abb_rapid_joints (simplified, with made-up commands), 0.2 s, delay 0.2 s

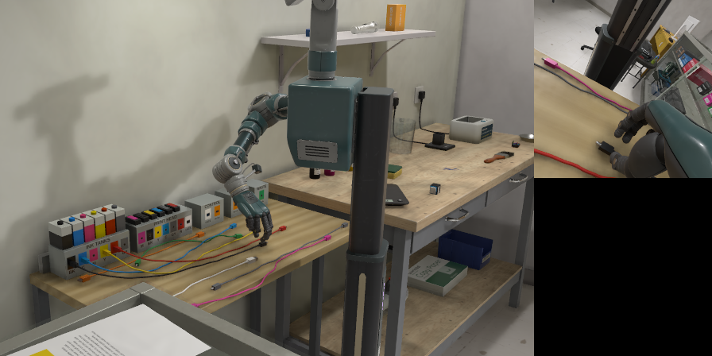R joints 71 40 -113 119 -78 61 100, 230 -55 38, -9 -7 -99, -87 50 4, 20, tips 15 30 124, 23 65 126, 6 65 126, -10 40 66, -21 39 59. Torso joints 801. Base. Camera -288 1610 746, 28 -92 -29, -96 -29 2
MoveAbsJ [71.0,40.4,-112.8,118.8,-78.3,60.6,100.0], v10, fine, tool0;
g_MoveTo 19.9;
Set_thumb [15.4,29.8,123.9];
Set_index [23.4,64.5,125.6];
Set_middle [5.9,64.7,125.8];
Set_ring [-9.8,40.0,65.9];
Set_little [-21.4,38.7,59.4];
Set_torso [800.9];
Set_base [0.0,0.0,0.0];

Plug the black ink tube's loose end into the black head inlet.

MoveAbsJ [69.9,40.9,-113.4,118.2,-79.3,60.0,98.8], v30, fine, tool0;
g_MoveTo 12.1;
Set_thumb [15.4,33.3,123.4];
Set_index [23.5,61.5,124.7];
Set_middle [5.9,61.7,124.3];
Set_ring [-9.8,39.9,65.9];
Set_little [-20.9,38.9,59.1];
Set_base [0.1,0.1,0.0];
